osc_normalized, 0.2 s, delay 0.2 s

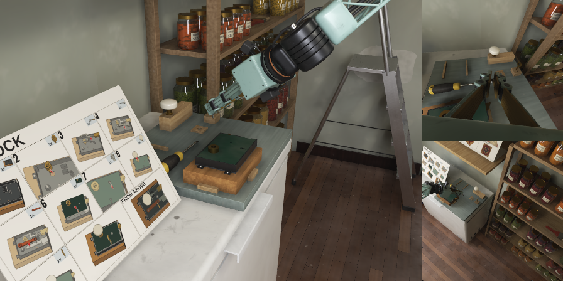R 1021 443 145, 74 -26 -62, -33 -94 0, 7. Camera 592 1430 559, 37 -82 -43, -91 -41 0

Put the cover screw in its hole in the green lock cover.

[-0.173, 0.155, -0.029, 0.000, 0.000, 0.000, 1.00]
